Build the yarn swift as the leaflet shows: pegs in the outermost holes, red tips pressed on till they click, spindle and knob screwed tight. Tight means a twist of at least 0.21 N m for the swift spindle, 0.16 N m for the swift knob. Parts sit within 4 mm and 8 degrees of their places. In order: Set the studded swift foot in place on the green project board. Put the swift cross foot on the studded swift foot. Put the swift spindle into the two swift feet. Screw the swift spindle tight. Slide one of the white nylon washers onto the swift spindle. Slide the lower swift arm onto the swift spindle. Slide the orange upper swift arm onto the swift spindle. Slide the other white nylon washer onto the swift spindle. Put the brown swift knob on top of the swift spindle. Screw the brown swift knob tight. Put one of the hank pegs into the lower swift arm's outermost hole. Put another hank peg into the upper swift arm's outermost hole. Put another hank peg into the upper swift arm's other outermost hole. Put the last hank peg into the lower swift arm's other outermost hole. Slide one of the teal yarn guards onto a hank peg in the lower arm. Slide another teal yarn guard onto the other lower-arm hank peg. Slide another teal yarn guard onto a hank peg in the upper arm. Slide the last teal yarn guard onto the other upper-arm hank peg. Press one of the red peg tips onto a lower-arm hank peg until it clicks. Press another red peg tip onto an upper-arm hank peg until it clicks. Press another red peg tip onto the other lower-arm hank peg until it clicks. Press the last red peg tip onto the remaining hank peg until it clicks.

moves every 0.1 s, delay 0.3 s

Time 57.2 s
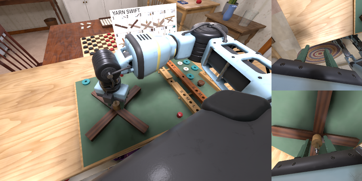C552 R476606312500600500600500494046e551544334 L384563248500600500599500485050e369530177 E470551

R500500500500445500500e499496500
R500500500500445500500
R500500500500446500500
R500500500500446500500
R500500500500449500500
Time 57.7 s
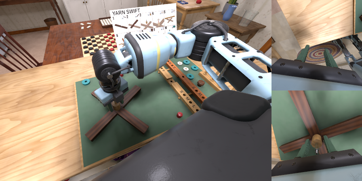C552 R476606312499600500556501583046e551543334 L384563248500600500599500485050e369530176 E470551

R500500500500469500500
R500500500500489500500
hold
R500500500501500500460
R500500500501501500460
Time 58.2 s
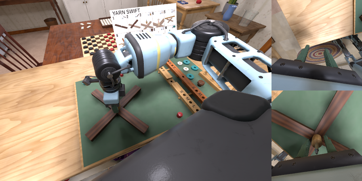C552 R476606312499600499490501599046e551543334 L384563248500600500599500485050e369530177 E470551

R500500500500500500460
hold
hold
hold
R500500500500523500500e499497500
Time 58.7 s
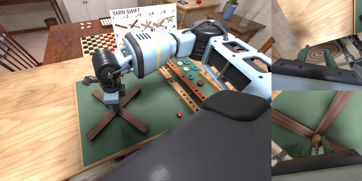C552 R476606312499600500490500599031e551543334 L384563248500600500599500485050e369530177 E470551

R500501500500546500500
R500501500499554500500
R500502500499554500500
R500502500500554500500e500501500
R500503500500555500500
R500503500499555500500
